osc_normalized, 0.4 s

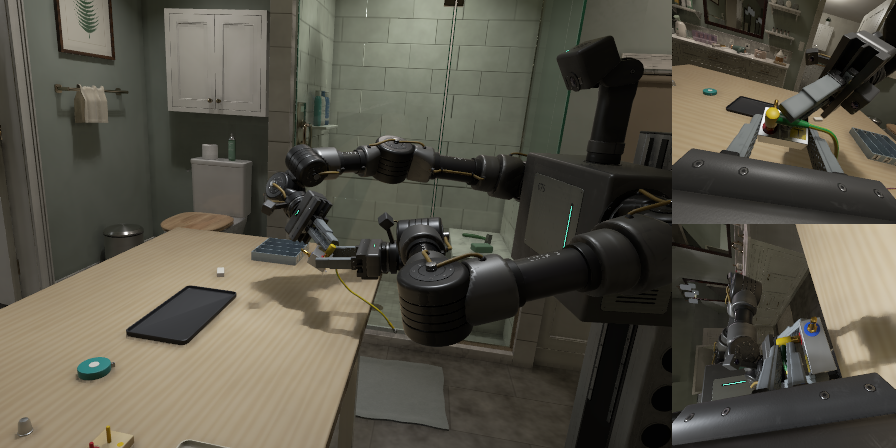R 591 17 171, -54 76 -36, 48 -8 -87, 9. L 600 17 140, 98 -14 -11, -14 -99 1, 60. Camera 578 922 454, 0 -97 -26, -100 -2 5

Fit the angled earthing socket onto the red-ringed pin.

[0.011, -0.004, -0.021, 0.001, 0.000, 0.006, 0.56, 0.000, 0.000, 0.000, 0.000, 0.000, 0.000, 0.10]
